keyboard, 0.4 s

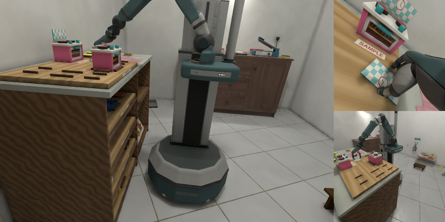R -390 174 1184, -2 100 -5, -96 -1 28, 35, tips 15 12 125, 15 81 126, 6 43 75. Base. Camera 1012, 2 39 92, 100 -6 0

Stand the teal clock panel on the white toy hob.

> d8 w22 i5 q5 l1 x1
